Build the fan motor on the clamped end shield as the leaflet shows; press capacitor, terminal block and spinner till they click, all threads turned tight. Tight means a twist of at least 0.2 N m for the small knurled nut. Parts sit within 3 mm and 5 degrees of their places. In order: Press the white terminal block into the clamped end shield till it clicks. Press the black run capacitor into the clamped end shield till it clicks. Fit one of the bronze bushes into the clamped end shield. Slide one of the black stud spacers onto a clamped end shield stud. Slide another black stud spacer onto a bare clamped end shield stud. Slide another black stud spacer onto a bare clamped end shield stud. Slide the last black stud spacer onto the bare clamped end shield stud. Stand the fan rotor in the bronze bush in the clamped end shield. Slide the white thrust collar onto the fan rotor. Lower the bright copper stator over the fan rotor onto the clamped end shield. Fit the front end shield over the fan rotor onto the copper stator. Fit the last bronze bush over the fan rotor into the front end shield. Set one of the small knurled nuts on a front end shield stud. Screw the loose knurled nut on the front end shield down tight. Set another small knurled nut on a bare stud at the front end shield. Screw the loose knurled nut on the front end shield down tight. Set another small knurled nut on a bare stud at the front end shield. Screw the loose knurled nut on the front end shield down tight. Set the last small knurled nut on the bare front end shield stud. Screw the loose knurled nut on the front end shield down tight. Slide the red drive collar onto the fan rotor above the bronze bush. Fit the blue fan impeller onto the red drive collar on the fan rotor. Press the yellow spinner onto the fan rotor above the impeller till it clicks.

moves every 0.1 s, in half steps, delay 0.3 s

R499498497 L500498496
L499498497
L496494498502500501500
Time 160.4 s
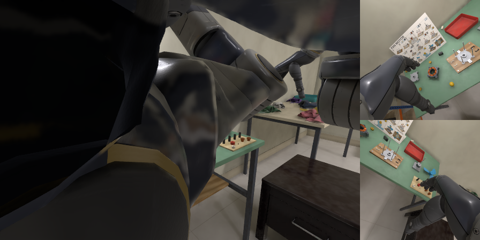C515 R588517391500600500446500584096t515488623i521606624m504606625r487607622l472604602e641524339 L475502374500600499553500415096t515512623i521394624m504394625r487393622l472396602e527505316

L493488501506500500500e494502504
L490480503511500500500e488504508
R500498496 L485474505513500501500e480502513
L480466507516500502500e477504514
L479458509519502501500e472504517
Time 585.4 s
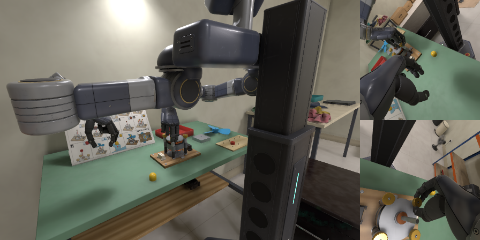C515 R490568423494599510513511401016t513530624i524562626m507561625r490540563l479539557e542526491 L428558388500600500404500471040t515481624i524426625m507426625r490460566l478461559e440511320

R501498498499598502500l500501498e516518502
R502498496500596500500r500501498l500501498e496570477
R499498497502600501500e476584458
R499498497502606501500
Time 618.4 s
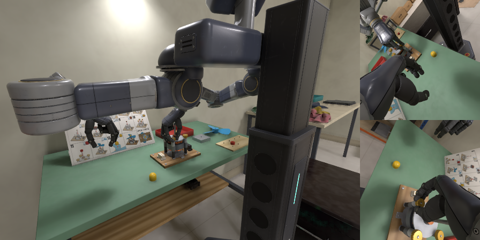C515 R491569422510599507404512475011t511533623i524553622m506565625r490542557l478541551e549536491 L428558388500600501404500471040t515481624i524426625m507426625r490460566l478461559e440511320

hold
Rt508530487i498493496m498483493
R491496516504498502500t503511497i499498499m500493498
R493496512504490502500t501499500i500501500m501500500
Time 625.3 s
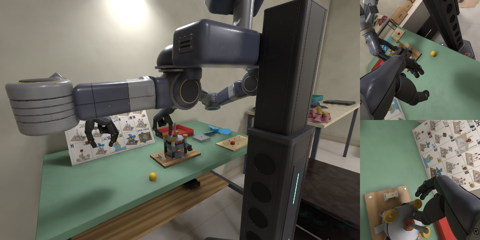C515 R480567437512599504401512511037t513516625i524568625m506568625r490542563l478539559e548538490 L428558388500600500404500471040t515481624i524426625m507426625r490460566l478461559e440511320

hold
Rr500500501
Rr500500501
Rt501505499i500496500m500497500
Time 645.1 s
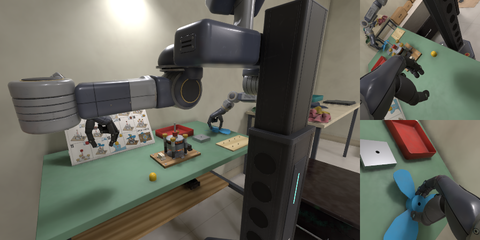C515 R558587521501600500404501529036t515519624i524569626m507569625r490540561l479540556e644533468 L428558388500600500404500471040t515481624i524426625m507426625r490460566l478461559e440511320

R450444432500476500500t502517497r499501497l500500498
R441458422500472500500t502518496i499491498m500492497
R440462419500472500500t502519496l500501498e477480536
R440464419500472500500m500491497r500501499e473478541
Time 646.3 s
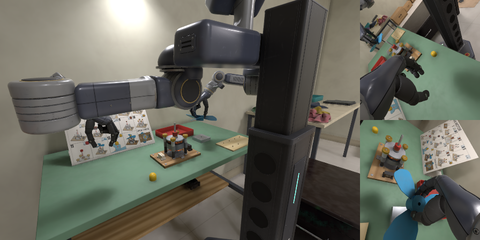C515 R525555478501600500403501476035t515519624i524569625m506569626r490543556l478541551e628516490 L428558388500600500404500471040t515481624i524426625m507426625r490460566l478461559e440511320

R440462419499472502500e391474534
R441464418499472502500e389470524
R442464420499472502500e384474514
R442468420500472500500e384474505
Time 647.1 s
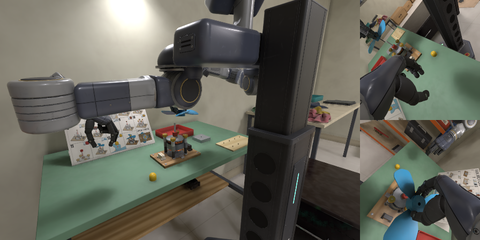C515 R498540443501600501422501437035t515519624i524569625m506569626r490543556l478541551e582502504 L428559388500600500404500471040t515481624i524426625m507426625r490460566l478461559e440511320

R503518499
hold
hold
hold
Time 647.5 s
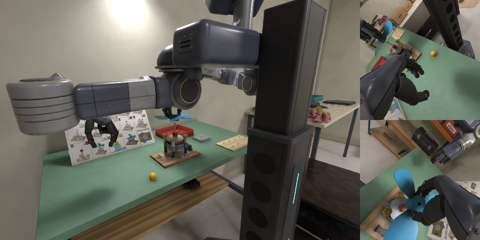C515 R492545436501600501429501430035t515519624i524569625m506569626r490543556l478542551e569503503 L428559388500600500404500471040t515481624i524426625m507426625r490460566l478461559e440511320

R503498497504502502500
R503498497510506502500
R502500494518510503500
R503500493522514505500
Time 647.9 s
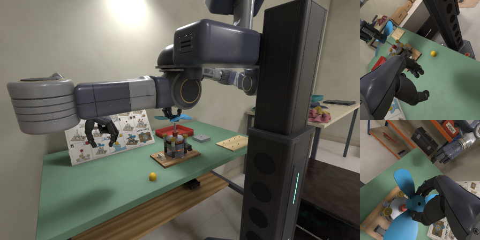C515 R492545436500600501428501430035t515519624i524569625m506569626r490543556l478541551e569504503 L428559388500600500404500471040t515481624i524426625m507426625r490460566l478461559e440511320

R503500493518512503500
R502500494512508503500
R503504499506504500500
R504508500
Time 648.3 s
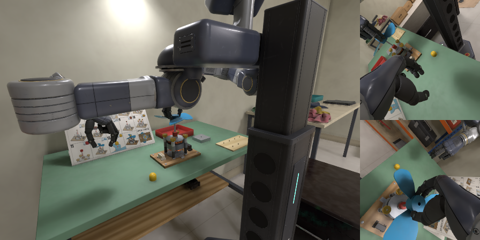C515 R492545435499599514423508437035t515519624i524569625m506569626r490543556l478542551e566496502 L428558388500600500404500471040t515481624i524426625m507426625r490460566l478461559e440511320

R504508500
R503508499
R503506499
R503504499e499494497
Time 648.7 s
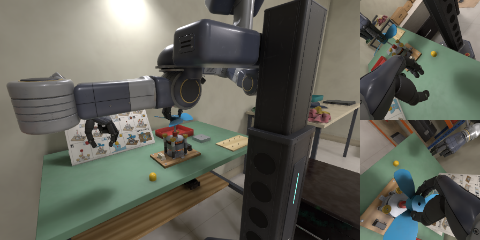C515 R492546435499598518421510440035t515519624i524569625m506569626r490543556l478541551e564492500 L428559388500600500404500471040t515481624i524426625m507426625r490460566l478461559e440511320

Re501494498
hold
hold
hold
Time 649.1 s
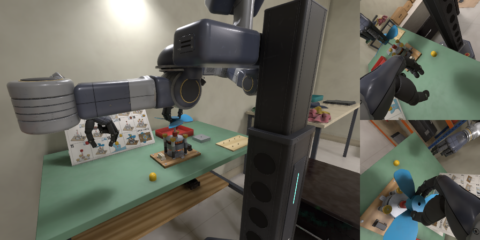C515 R492548435499598518421510439035t515519624i524569625m506569626r490543556l478541551e564492500 L428558388500600500404500471040t515481624i524426625m507426625r490460566l478461559e440511320

R504500500
hold
R503502499
R502514501
R502530501
R503538499
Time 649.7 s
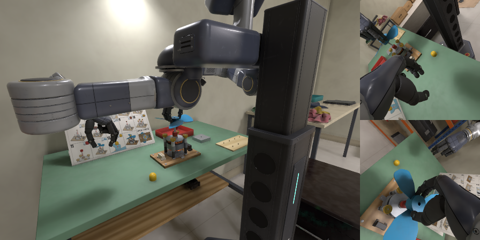C515 R492548435499598518421510439035t515519624i524569625m506569626r490543556l478541551e564492500 L428558388500600500404500471040t515481624i524426625m507426625r490460566l478461559e440511320

R503538499
R502528501500500500500
R503516499
R503506499
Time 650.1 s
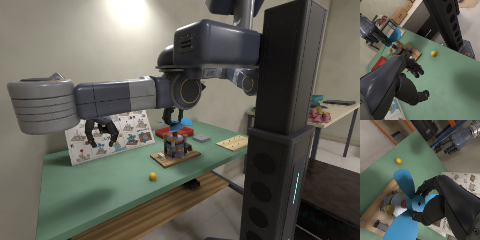C515 R492554435499598518421510439035t515519624i524569625m506569626r490543556l478541551e564495501 L428558388500600500404500471040t515481624i524426625m507426625r490460566l478461559e440511320

hold
hold
R502500501
Rt501514498i499493499m500493498
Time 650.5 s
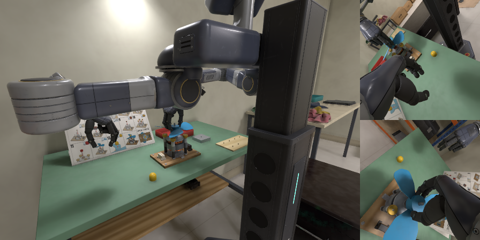C515 R492558435499598518421511439035t515519624i524569625m506569626r490543556l478541551e563498501 L428558388500600500404500471040t515481624i524426625m507426625r490460566l478461559e440511320

Rt500505499i500498499m500498499
R503498499t500499500i500501500m500501500
R503496499t500498500i500502500m500502500
R503494499t500497500i500503500m500503500
R503478499t500496500i500504500m500504500e500484496
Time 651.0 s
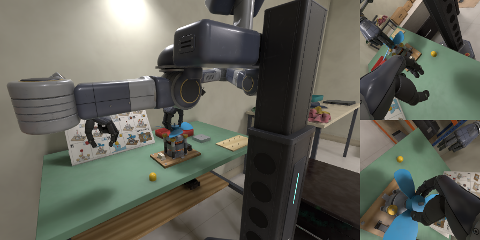C515 R492558435499598518421511439036t515518624i524569626m507569626r490543556l478541551e563498501 L428558388500600500404500471040t515481624i524426625m507426625r490460566l478461559e440511320

R502462496t500494500i500509500m500509500r500498504l500500503e502476496
R494452478498500499500t500497500l500499503e484476491
R484452455494500498500t501500500r500498507l501498506e460476482
R473484433492500499500t500502500r500499504l500499504
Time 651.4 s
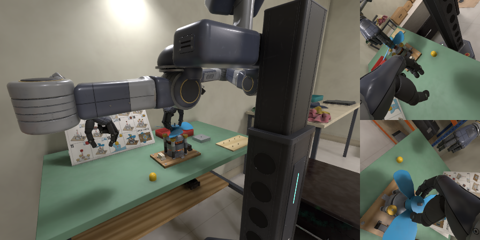C515 R492556435499598518421510439043t515515624i524573625m507573626r490543556l478542551e563496501 L428558388500600500404500471040t515481624i524426625m507426625r490460566l478461559e440511320

R465518417491502501500r500500504l500500503
R463536410491502501500r500500502l500500502
R465538410491502501500r500500502e417518454
R467538411489502500500r500500502e423522449
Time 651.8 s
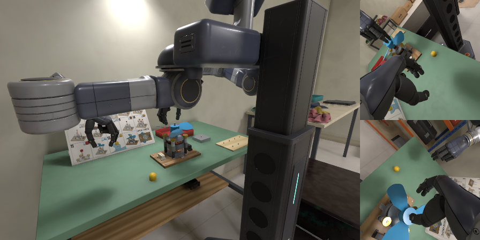C515 R488548426500599515421509439052t515513624i524580626m507580626r490541562l478540556e555492497 L428558388500600500404500471040t515481624i524426625m507426625r490460566l478461559e440511320

R466540413488502502500l501500501e430528448
R468552420490500503500r500499501e436538446
R473564429491500501500l500499501e446548452
R479580444493502501500e457554457
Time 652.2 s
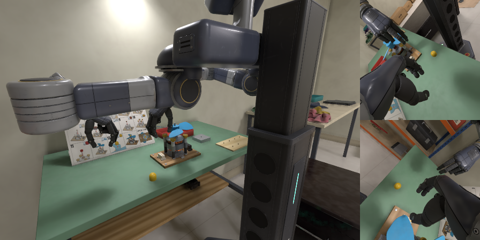C515 R479556406501600508420505440052t515513624i524580626m507580626r490541565l478540558e537496487 L428559388500600500404500471040t515481624i524426625m507426625r490460566l478461559e440511320

R486588464495502502500e472558469
R494576483
R500556494
R503528499
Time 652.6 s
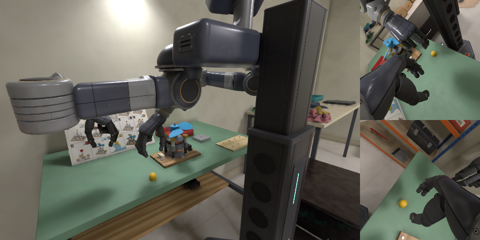C515 R473570390501600502420502440052t515514624i524580626m507580626r490540566l478539560e524505476 L428559388500600500404500471040t515481624i524426625m507426625r490460566l478461559e440511320

hold
R502500501
hold
hold
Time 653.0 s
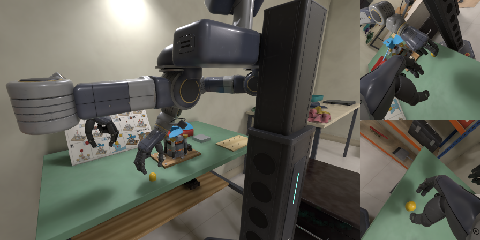C515 R472583388501600500420501440052t515514624i524580626m507580626r490540566l478539560e522514474 L428558388500600500404500471040t515481624i524426625m507426625r490460566l478461559e440511320

hold
R504498502
hold
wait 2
R504514502t500505500i499495500m500494500
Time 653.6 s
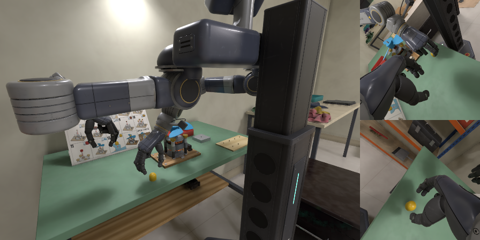C515 R472583388501600500420501440052t515514624i524580626m507580626r490540566l478539560e523514474 L428558388500600500404500471040t515481624i524426625m507426625r490460566l478461559e440511320

R503530503e499512497
R502532501t500505500i500495500m500494500
R503526499t500504500i500495500m500494500
R504522500t500504500i500495500m500494500
R504518502t500504500i500494500m500494500
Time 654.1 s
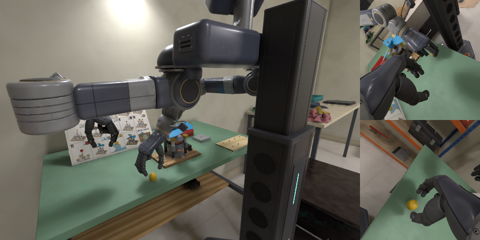C515 R472586388501600500420501440044t515517624i524576626m507576626r490540566l478539560e523515474 L428559388500600500404500471040t515481624i524426625m507426625r490460566l478461559e440511320

Rt500504500i500494500m500494500
R503502499t500504500i500494500m500494500
Rt500505500i500494500m500494500
Rt500505500i500494500m500494500
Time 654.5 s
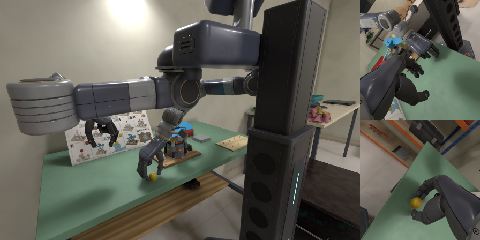C515 R472592388501600500420501440033t515521624i524570626m507569626r490540566l478539560e523518474 L428558388500600500404500471040t515481624i524426625m507426625r490460566l478461559e440511320

Rt499500500i500494500m500494500
Rt500507498i500497499m500496498
Rt502519495i499493497m499493496r500501498l501501498
R502494501t503530490i498490496m499490494r500500497
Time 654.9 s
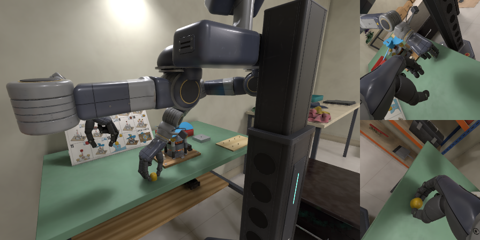C515 R472592388501600500420501440023t515525625i524564626m507562626r490540566l478539560e523519473 L428558388500600500404500471040t515481624i524426625m507426625r490460566l478461559e440511320

R502474501t503529489i498487495m499487493r500500497l501501497
R504450502t503528490i497485495m499486494r500500497
R509424510r500500497l500500498e508452516
R512408524r500500497l500500498e519436527 Le500498500
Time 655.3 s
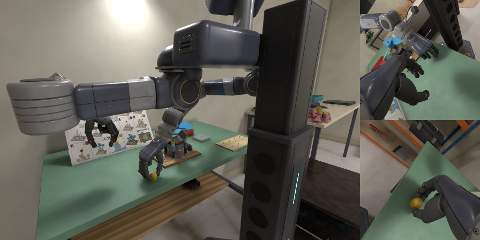C515 R472592388500600500420501440019t515528624i524562625m506561625r490540564l479540558e523519474 L428559388500600500404500471040t515481624i524426625m507426625r490460566l478461559e440511320

R521410545i498484494r500500497l500500498e537440543
R531422562e555452557
R536432575r500501497l500501498e565460557
R537436580e575464559
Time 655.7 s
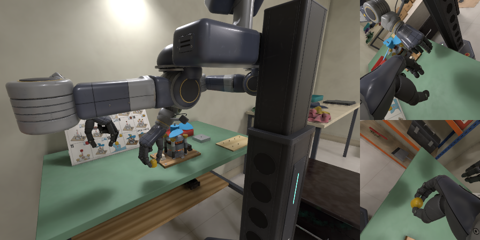C515 R473576391500600500420500440018t515528624i523563626m505560625r490540561l479540555e525509477 L428558388500600500404500471040t515481624i524426625m507426625r490460566l478461559e440511320

R539438580500502500500e580472552
R537438580r499501499l500501498e584478547
R536440582e589486542
R538442582e591492537
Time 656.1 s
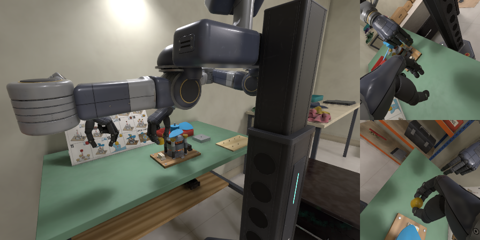C515 R479561407500600500420500441018t515528624i524562625m505560625r491541558l479541553e539499490 L428558388500600500404500471040t515481624i524426625m507426625r490460566l478461559e440511320

R539450585501502498500r500502499
R535466579
R524502553
R513530522
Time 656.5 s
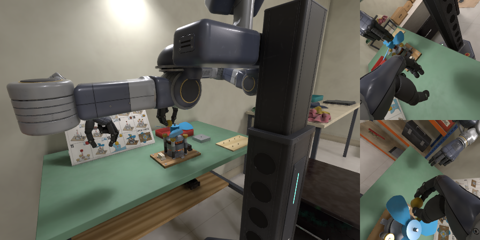C515 R487547424499600500419500441018t515528624i524562625m505560625r490542557l478542551e559495500 L428559388500600500404500471040t515481624i524426625m507426625r490460566l478461559e440511320

R504526506
hold
hold
hold
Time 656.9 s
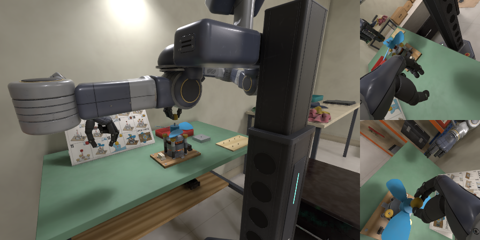C515 R493547436500600500419500442018t515528624i524562625m505560625r490543556l478542551e571499503 L428558388500600500404500471040t515481624i524426625m507426625r490460566l478461559e440511320

R501504498497500501500
R501508498496500500500
R501508498e500502500
R503508499
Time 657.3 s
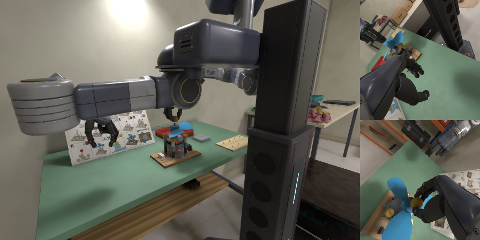C515 R492548436500600500419500442018t515528624i524562625m505560625r490543556l478542551e571500503 L428559388500600500404500471040t515481624i524426625m507426625r490460566l478461559e440511320

R503506499
R503504499
hold
hold
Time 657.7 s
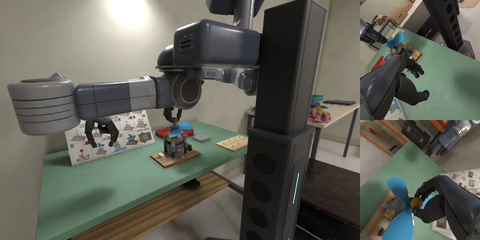C515 R492550436500600498419499442018t515528624i524562625m505560625r490543556l478542551e572501503 L428559388500600500404500471040t515481624i524426625m507426625r490460566l478461559e440512320

hold
R504508500t505538483i496478491m500481490
R504516500t506542479i496476489m500479488
R502518501
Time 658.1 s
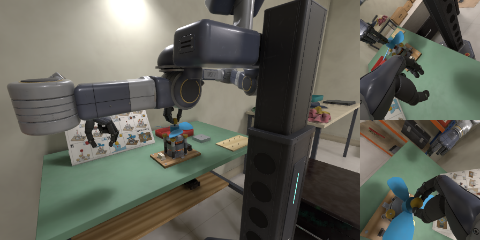C515 R492550436500600498419499442018t515528624i524562625m505560625r490543556l478542551e571501504 L428558388500600500404500471040t515481624i524426625m507426625r490460566l478461559e440511320

R503518499
R504518500t508542479i493476489
R504522500i492475488m503484491
Rt507540480i492479491
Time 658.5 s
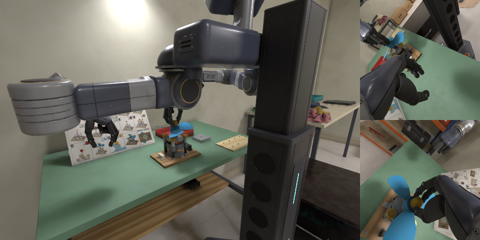C515 R492553436500600498418499442014t513530623i527561625m502557624r490543556l478542551e572503504 L428558388500600500404500471040t515481624i524426625m507426625r490460566l478461559e440511320

hold
Ri496476490
hold
hold
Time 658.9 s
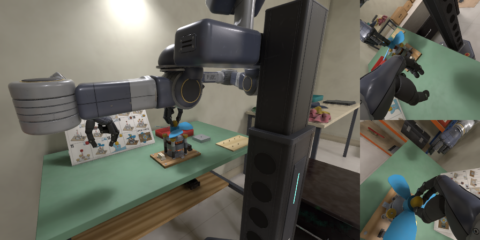C515 R492554436499600498419498442013t513531623i523563625m503555623r490543556l478542551e572504504 L428558388500600500404500471040t515481624i524426625m507426625r490460566l478461559e440511320

R505510498
R505502498
R505494498
R503488497e502488501
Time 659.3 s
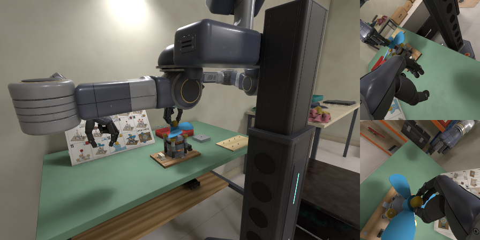C515 R492554436499600498419498442013t513531623i521564626m503554622r490543556l478542551e572504504 L428558388500600500404500471040t515481624i524426625m507426625r490460566l478461559e440512320

R503488497
Ri500472488
hold
hold
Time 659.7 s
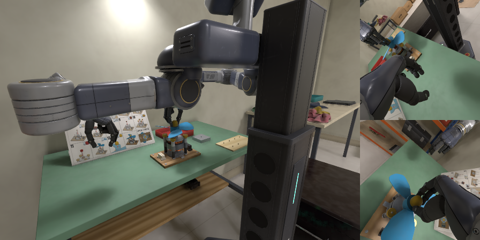C515 R492553436500600499419500442013t517532623i520566626m503554623r490543556l478542551e572503504 L428559388500600500404500471040t515481624i524426625m507426625r490460566l478461559e440512320

R502494496t500521492i502484495m502492496
R502496496t499500500i501500500m500501500
Rt499499500i500502500m499502500
R503492497t499498500i498503500m499504500
